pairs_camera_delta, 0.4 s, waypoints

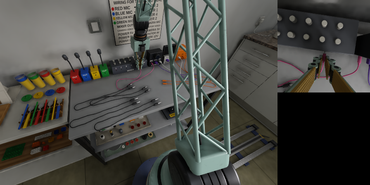R 5 -225 949, -2 63 77, 93 -27 24, 10. Base. Head -22 47. Camera 607, 0 -68 -74

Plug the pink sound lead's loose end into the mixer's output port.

position x=-5 y=-10 z=+9 rotation rx=+0.3 ry=+0.5 rz=+0.6 grip=-10 | base forward=+0 left=+0 turn_left=+0.0
